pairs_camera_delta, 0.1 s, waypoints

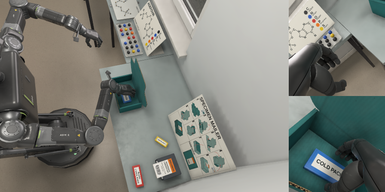R -130 -17 1278, -10 41 91, 95 -24 22, 72, tips 15 3 124, 21 90 126, 4 90 125, -13 91 122, -27 92 108. L -344 -348 1299, -9 41 91, -98 11 -15, 40, tips 15 -20 124, 21 -74 125, 4 -75 125, -13 -75 121, -27 -77 109. Base. Camera 1200, 10 -42 -90

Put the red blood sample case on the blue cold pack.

R: position x=+6 y=-11 z=-59 rotation rx=-0.1 ry=-0.3 rz=-0.4 grip=+1 thumb thumb_x=+0 thumb_y=+0 thumb_z=+0 middle middle_x=+0 middle_y=+0 middle_z=+0 ring ring_x=+0 ring_y=+0 ring_z=+0 little little_x=+0 little_y=+0 little_z=+0 | L: position x=+0 y=+0 z=+0 rotation rx=+0.1 ry=+0.3 rz=+0.6 grip=+1 thumb thumb_x=+0 thumb_y=+0 thumb_z=+0 index index_x=+0 index_y=-1 index_z=+0 middle middle_x=+0 middle_y=+0 middle_z=+0 ring ring_x=+0 ring_y=+0 ring_z=+0 little little_x=+0 little_y=+0 little_z=+0 | base forward=+1 left=+0 turn_left=+0.0
